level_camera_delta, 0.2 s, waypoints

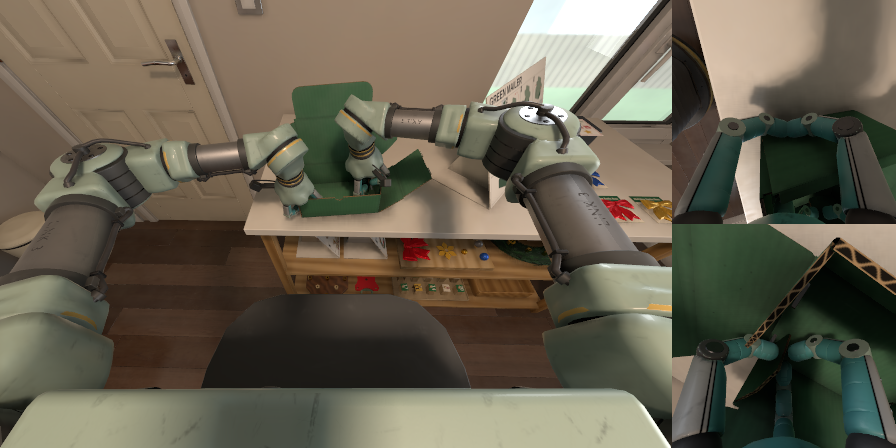R 92 450 499, 20 95 25, -98 20 0, 13, tips 0 -15 131, 12 7 129, -12 7 129. L -102 470 429, -1 96 27, -52 -24 82, 5, tips 0 10 132, 4 1 133, -14 -9 132. Base. Head 0 52. Camera 490, 0 79 62, 100 0 0

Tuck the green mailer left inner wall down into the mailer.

R490443497498500506503t500498502i503502503m496502503 L500500500500500500495t500487490i478509481m516509487 B500500500 E500500
